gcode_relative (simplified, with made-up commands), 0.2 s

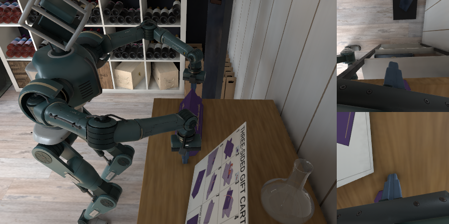R 554 -196 12, 0 -4 -100, -98 -20 0, 0. L 545 290 10, 0 3 -100, 99 -15 -1, 0. Base. Camera 608 -881 834, -13 76 -64, 99 16 -1

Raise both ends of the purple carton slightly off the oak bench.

T1 G91 G1 X-0.2 Y7.8 Z2.0
T2 G91 G1 X-2.6 Y-9.2 Z-0.9 A0.0 B0.0 C-0.5 S3.7
